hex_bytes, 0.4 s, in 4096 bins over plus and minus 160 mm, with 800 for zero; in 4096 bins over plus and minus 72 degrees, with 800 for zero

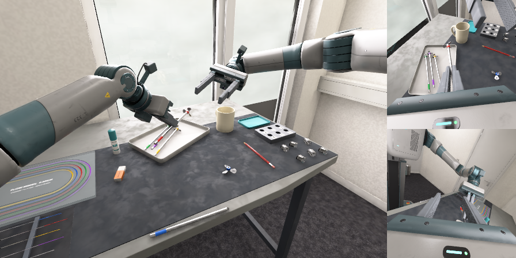R 44 181 582, -52 18 -83, -85 -25 47, 71. L -78 278 588, 37 69 62, 87 -2 -50, 7. Camera 409, -1 46 89, 100 3 0

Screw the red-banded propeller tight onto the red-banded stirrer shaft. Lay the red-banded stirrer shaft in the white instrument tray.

7FA8078018077FD2F872D8256D7B338F97A085FFFF
